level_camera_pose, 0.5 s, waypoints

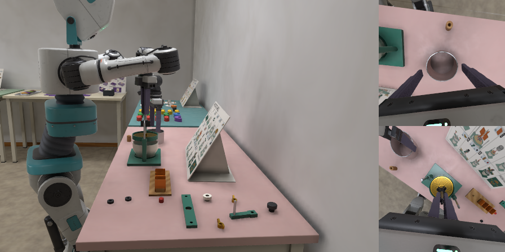R -195 245 1323, 0 100 0, 59 0 -81, 11. L -182 383 1601, 0 100 0, -36 0 93, 128. Base. Camera 474, 1 23 97, 100 -4 0
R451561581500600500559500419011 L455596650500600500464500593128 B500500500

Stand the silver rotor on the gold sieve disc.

R451563581500600500559500419000
